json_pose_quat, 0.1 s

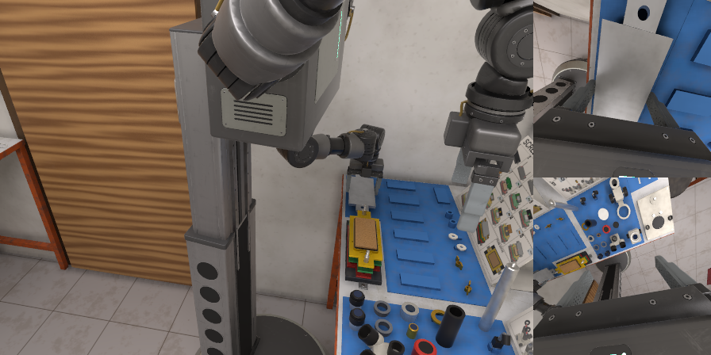R 381 -240 480, 0 0 -100, 0 -100 0, 110. L 213 441 29, 0 0 -100, 99 15 0, 88. Base. Camera 267 -738 775, -28 80 -53, 94 34 1
{"right": {"position": [0.381, -0.240, 0.480], "rotation": [0.000, 1.000, 0.000, -0.001], "gripper": 0.110}, "left": {"position": [0.213, 0.441, 0.029], "rotation": [0.002, -0.652, -0.758, 0.000], "gripper": 0.088}, "base": [0.000, 0.000, 0.000]}

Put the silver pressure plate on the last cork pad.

{"right": {"position": [0.380, -0.240, 0.481], "rotation": [0.000, 1.000, 0.000, 0.000]}, "left": {"position": [0.213, 0.441, 0.064], "gripper": 0.078}}
